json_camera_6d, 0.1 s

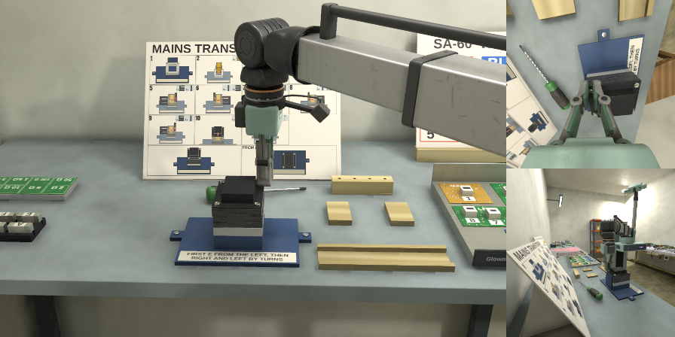R 20 12 946, 2 91 41, -16 41 -90, 8. Base. Camera 505, -2 -91 -41
{"arm": {"position": [0.020, 0.012, 0.946], "rotation": [0.986, 0.053, -0.155, -0.163, 0.408, -0.898], "gripper": 0.008}, "base": [0.000, 0.000, 0.000]}

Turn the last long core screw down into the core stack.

{"arm": {"position": [0.020, 0.010, 0.950], "rotation": [0.963, -0.125, 0.239, 0.269, 0.391, -0.880], "gripper": 0.023}, "base": [0.000, 0.000, 0.000]}
